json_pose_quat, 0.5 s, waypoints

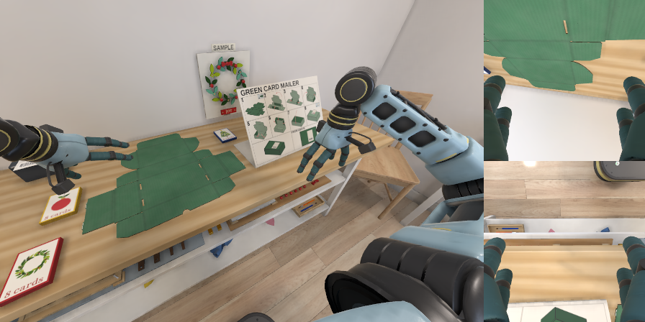R 333 -416 921, 0 0 -100, 0 100 0, 112, tips 19 -66 131, 19 66 131, -19 66 131, -19 -66 131. L 589 136 968, 60 -24 -77, 13 97 -20, 112, tips 19 66 131, 19 -66 131, -19 -66 131, -19 66 131. Base. Camera 128 -40 1237, 68 -36 -64, -47 -88 0
{"right": {"position": [0.333, -0.416, 0.921], "rotation": [0.001, 0.000, -1.000, -0.001], "gripper": 0.112, "thumb": [0.019, -0.066, 0.131], "index": [0.019, 0.066, 0.131], "middle": [-0.019, 0.066, 0.131], "ring": [-0.019, -0.066, 0.131]}, "left": {"position": [0.589, 0.136, 0.968], "rotation": [0.322, 0.032, 0.939, -0.115], "gripper": 0.112, "thumb": [0.019, 0.066, 0.131], "index": [0.019, -0.066, 0.131], "middle": [-0.019, -0.066, 0.131], "ring": [-0.019, 0.066, 0.131]}, "base": [0.000, 0.000, 0.000]}

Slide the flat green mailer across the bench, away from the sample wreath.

{"right": {"rotation": [0.001, 0.000, -1.000, 0.000]}, "left": {"position": [0.547, 0.173, 0.939], "rotation": [0.192, -0.009, 0.977, -0.089]}}
